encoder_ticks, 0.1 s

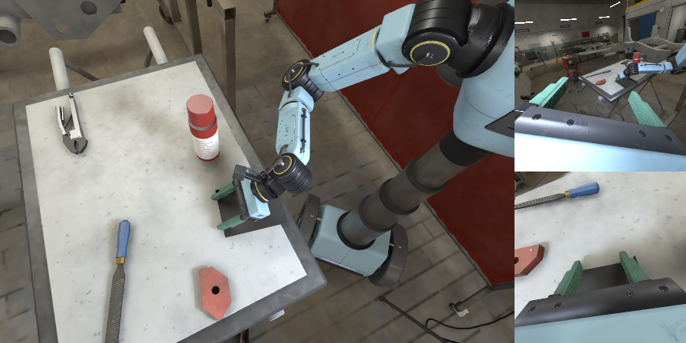R joints -16 39 7 117 -8 -79 -111, 364 -534 1049, 44 -65 -63, -83 -56 0, 68. L joints 23 30 -8 123 -79 65 -57, 398 94 1336, 19 -98 -7, -92 -15 -37, 110. Torso joints 503. Camera 577 -405 1714, -46 -11 -88, -33 94 6
1863,2495,2122,3381,1962,1149,787,68,2311,2390,1959,3448,1145,2785,1401,110,503

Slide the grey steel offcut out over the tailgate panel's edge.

1833,2469,2103,3436,1934,1101,807,68,2312,2390,1958,3447,1143,2784,1403,110,503
